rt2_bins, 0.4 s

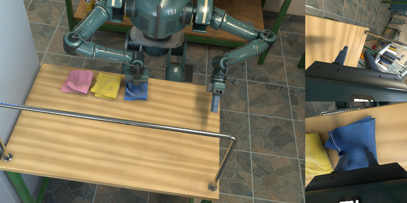R 329 -68 817, 0 0 -100, -9 100 0, 49. L 509 300 957, 76 -1 -65, 65 -1 76, 49. Base. Camera 1479 34 2210, -61 -1 -79, -10 99 7

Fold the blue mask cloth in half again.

0 128 128 142 128 128 128 142 128 128 128 128 128 128 140 128 128 128
